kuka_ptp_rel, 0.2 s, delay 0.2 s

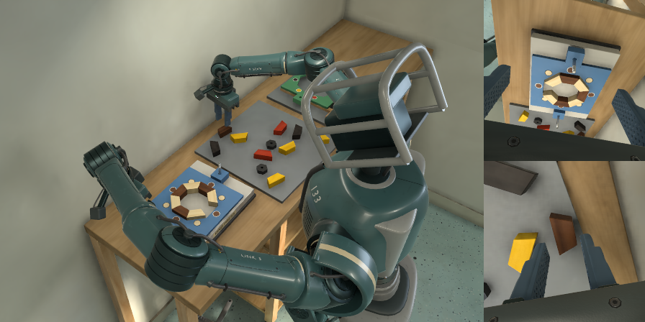R joints 96 51 -108 66 -81 79 -53, 551 -410 76, 0 1 -100, 91 -41 0, 35. L joints 127 32 -126 80 -41 78 109, 510 157 255, -7 -28 -96, 97 -26 0, 110. Torso joints 405. Base. Camera 6 758 1139, 27 -66 -70, -93 -38 0

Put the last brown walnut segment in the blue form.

R: PTP_REL {A1 -1.69, A2 -0.39, A3 -0.04, A4 -0.84, A5 -0.13, A6 -1.57, A7 -0.40}
